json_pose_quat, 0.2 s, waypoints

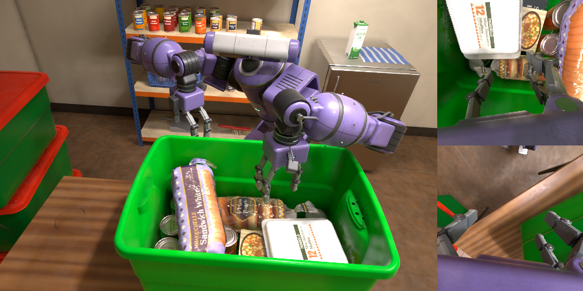R 486 43 251, 0 0 -100, 0 100 0, 128. L 467 437 270, -2 3 -100, 89 -45 -3, 79. Camera 980 761 849, -53 -59 -61, -76 65 3
{"right": {"position": [0.486, 0.043, 0.251], "rotation": [0.000, 0.000, 1.000, 0.000], "gripper": 0.128}, "left": {"position": [0.467, 0.437, 0.270], "rotation": [0.018, -0.853, -0.522, -0.001], "gripper": 0.079}}

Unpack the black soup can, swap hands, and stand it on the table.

{"left": {"position": [0.469, 0.438, 0.270], "rotation": [0.022, -0.948, -0.317, 0.003]}}
